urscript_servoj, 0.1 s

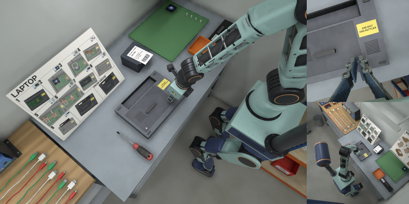R joints -29 15 4 134 -21 22 54, 372 175 61, 21 -1 -98, -5 -100 0, 7. Torso joints 355. Base. Camera 179 574 884, 27 -36 -89, -79 -61 0
servoj([-0.4990, 0.2672, 0.0688, 2.3393, -0.3731, 0.3917, 0.9475])
rq_move(241)
set_torso([0.355])
set_base([0.000, 0.000, 0.0000])

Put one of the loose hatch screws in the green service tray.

servoj([-0.4198, 0.2164, 0.0930, 2.3319, -0.3143, 0.4376, 0.8320])
rq_move(255)
